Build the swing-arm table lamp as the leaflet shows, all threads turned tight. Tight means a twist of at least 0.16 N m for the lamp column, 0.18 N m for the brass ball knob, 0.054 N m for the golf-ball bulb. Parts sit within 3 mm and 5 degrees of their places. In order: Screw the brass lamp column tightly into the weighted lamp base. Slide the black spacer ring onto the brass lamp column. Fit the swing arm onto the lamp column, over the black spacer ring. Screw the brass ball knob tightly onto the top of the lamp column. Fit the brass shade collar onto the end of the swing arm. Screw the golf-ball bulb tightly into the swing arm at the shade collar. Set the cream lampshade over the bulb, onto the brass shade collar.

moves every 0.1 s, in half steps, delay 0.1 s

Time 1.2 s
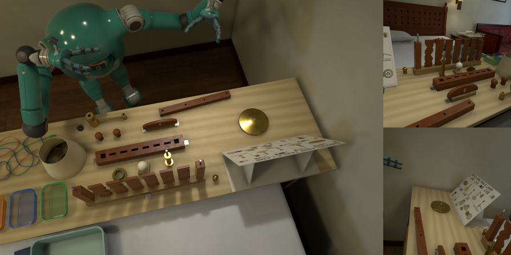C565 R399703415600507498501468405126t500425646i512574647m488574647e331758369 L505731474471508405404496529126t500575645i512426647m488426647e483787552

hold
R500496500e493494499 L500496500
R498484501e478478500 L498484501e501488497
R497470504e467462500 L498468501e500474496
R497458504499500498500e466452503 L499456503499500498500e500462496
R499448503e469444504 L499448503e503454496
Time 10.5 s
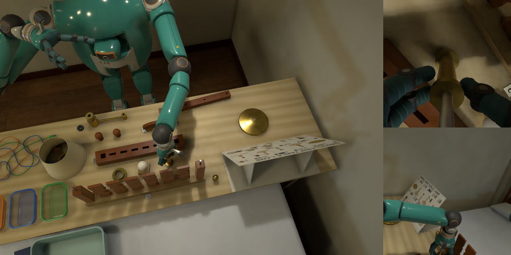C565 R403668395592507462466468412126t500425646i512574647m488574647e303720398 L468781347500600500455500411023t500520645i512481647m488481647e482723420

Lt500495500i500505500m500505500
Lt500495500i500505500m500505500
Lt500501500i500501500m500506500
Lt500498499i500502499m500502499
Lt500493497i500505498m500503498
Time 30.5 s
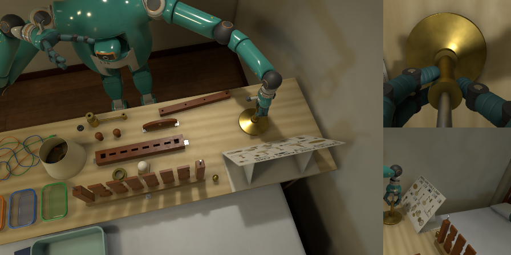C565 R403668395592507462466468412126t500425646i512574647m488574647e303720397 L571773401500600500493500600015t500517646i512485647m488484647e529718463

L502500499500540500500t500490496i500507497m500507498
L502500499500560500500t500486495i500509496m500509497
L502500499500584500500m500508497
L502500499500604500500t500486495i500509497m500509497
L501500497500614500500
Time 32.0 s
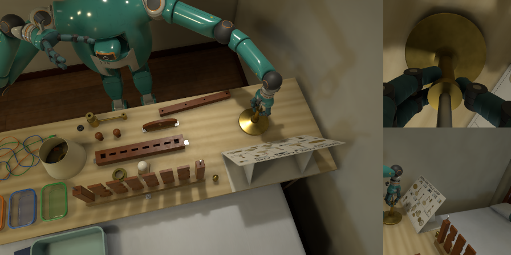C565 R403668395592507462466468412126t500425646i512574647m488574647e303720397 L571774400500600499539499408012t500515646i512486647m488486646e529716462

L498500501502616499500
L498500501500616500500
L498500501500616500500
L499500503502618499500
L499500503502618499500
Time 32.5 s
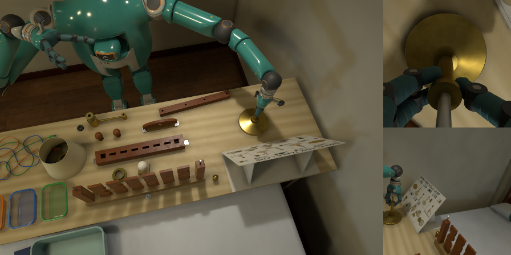C565 R403668395592507462466468412126t500425646i512574647m488574647e303720397 L571774400501600500446500416012t500515646i512486647m488486647e529716463

L499500503501616502500
L500500504501616502500
L502500504500616500500
L502500504500616500500
L501500502500616500500
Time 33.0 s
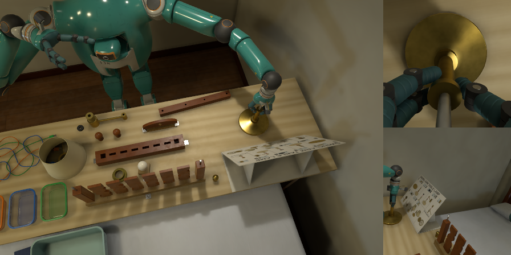C565 R403668395592507462466468412126t500425646i512574647m488574647e303720397 L570774401500600500400500508012t500515646i512486647m488486647e529715463

L501500502500608500500
L503500501500568500500
L503500501500526500500
hold
hold
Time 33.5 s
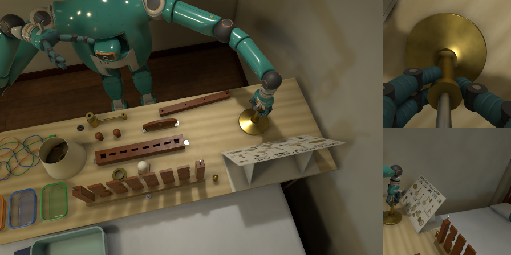C565 R403668395592507462466468412126t500425646i512574647m488574647e303720397 L570774401500600500424500566012t500515646i512486647m488486647e529715463

L502500499499496498500t500490496i500507497m500507497
L502500499499492498500t500497499i500502499m500503499
L502500499500474500500t500501500i500499500m500499500
L502500499500452500500t500502500i500498500m500498500
L500500500500420500500t500503500i500497500m500497500
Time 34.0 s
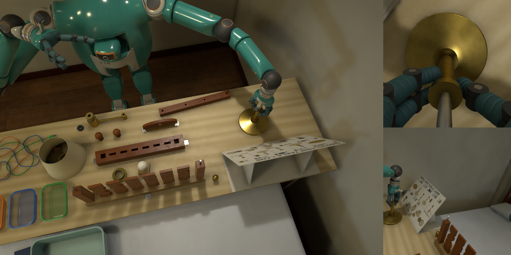C565 R403668395592507462466468412126t500425646i512574647m488574647e304720397 L571774401500600500414500550016t500518646i512485647m488484647e529715463

L499500498500394500500i500497500m500496500
L499500498500384500500i500497500m500498500
L499500498500382500500m500499500
L502500499498380501500
L501500497497380499500
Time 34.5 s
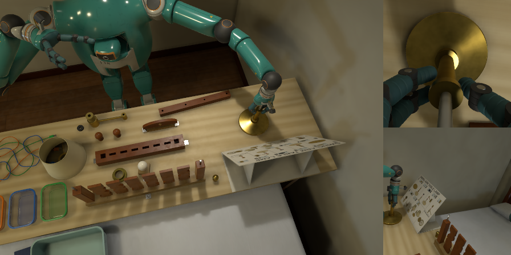C565 R403668395592507462466468412126t500425646i512574647m488574647e304720397 L571774401500600500408500460021t500519646i512481647m488482647e529715463

L500500500500380500500
L500500500500380500500
L502500499500380500500
L502500499500380500500
L502500499500382500500e498508496
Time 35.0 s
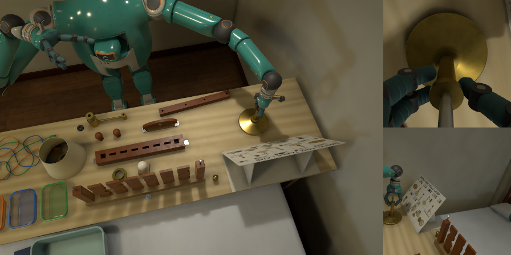C565 R403668395592507462466468412126t500425646i512574647m488574647e303720397 L571774401500600500495500400021t500519646i512481647m488482647e529715462

L500500500500382500500
L500502500500380500500
L500498500499380498500
L501500502500380500500
L501500502498380501500
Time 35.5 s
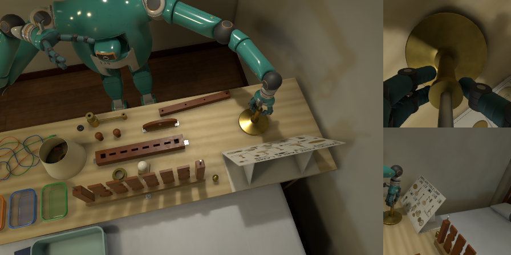C565 R403668395592507462466468412126t500425646i512574647m488574647e304720397 L571774401501600500587499451021t500519646i512481647m488481647e529716462

L500500500498380501500
L501500502500380500500
L499500503500380500500
L498500501500382500500
L498500501500380500500
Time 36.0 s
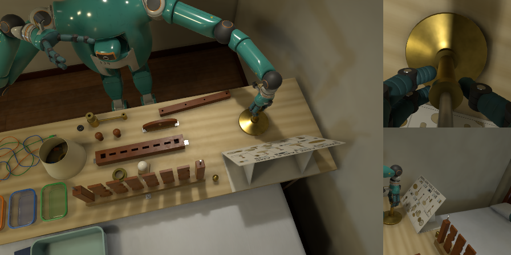C565 R403668395592507462466468412126t500425646i512574647m488574647e304720397 L571774401500600500582500557021t500519646i512481647m488481647e529717463

L500500500500380500500
L500500500500382500500
L498500501498388501500
L498500501500430500500
L500500500500474500500
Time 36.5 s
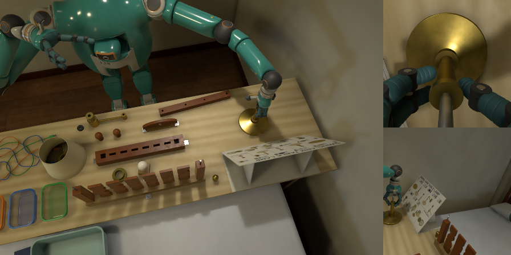C565 R403668395592507462466468412126t500425646i512574647m488574647e304720397 L571774401500600500492500600021t500519646i512481647m488482647e529717463

hold
hold
L501500502500502500500t500495500i500505500m500504500
L501500502500506500500t500494500i500506500m500505500
L500500500500512500500t500494500i500506500m500505500
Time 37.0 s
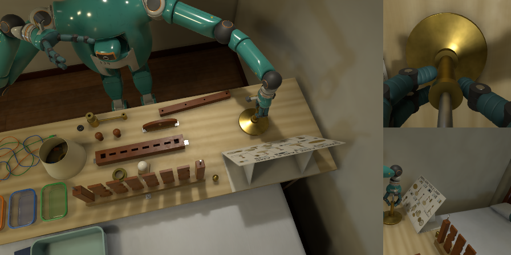C565 R403668395592507462466468412126t500425646i512574647m488574647e304720397 L571774401500600500489500599016t500517646i512484647m488484647e529717463

L500500500500522500500t500499499i500503500m500502500
L502500499500540500500t500493497i500504498m500504498
L502502499500560500500t500488495i500508497m500507497
L501500497500586500500t500485493i500511495m500509496
L501500497500606500500
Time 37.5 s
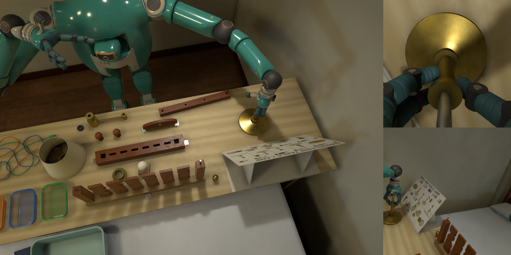C565 R403668395592507462466468412126t500425646i512574647m488574647e304720397 L571774401500600500535500594013t500515646i512485647m488486646e529717463

L501500497500614500500t500486494m500509497
L499498498500616500500
L499500498500618500500
L499500498500618500500
L499498498502616499500
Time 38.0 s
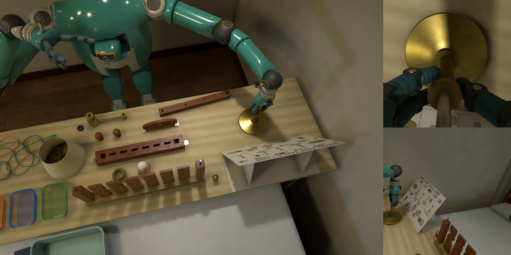C565 R403668395592507462466468412126t500425646i512574647m488574647e304720397 L571774401500600500597500524012t500515645i512486647m488486646e529716463

L499500498502616499500
L497500499500616500500
L497498499500616500500
L498500501500616500500
L498500501500618500500
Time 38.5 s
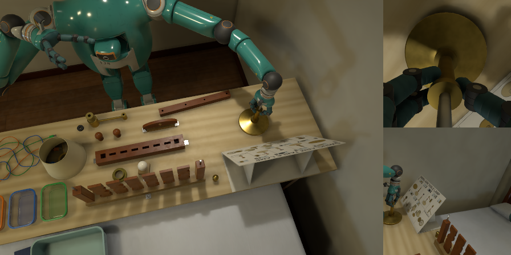C565 R403668395592507462466468412126t500425646i512574647m488574647e304720397 L571774400500600500567500426012t500515645i512486646m488486646e529716462

L498498501500618500500
L498498501502616499500
L498500501502616499500
L499500503500616500500
L499498503500616500500
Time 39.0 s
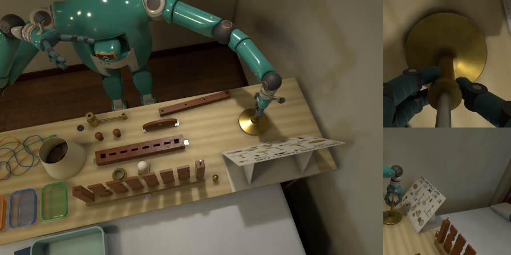C565 R403668395592507462466468412126t500425646i512574647m488574647e304720397 L571774400500600500466500406012t500515645i512486646m488486646e529716462

L501498502500616500500
L501498502500616500500
L501500502500618500500
L501500502500618500500
L501498502500616500500
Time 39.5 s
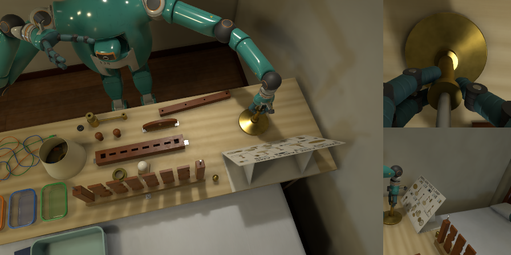C565 R403668395592507462466468412126t500425646i512574647m488574647e304720397 L570774401500600500401500486012t500515645i512486646m488486646e529715463

L501500502500616500500
L503500501500608500500
L503498501500568500500
L502498499500526500500
hold
